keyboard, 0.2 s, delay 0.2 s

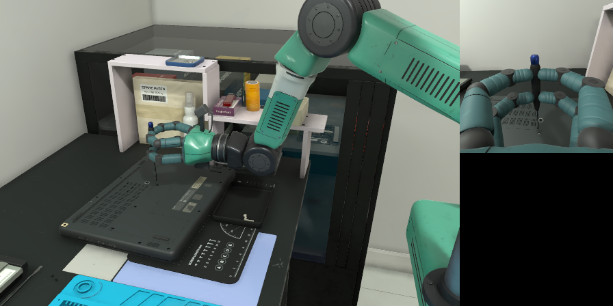R -176 359 802, -97 0 26, 26 1 97, 5, tips 19 -11 130, 18 10 130, -18 10 130, -18 -11 130. Camera 1280, 0 44 90, 100 0 0

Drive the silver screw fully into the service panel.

> q3 x5
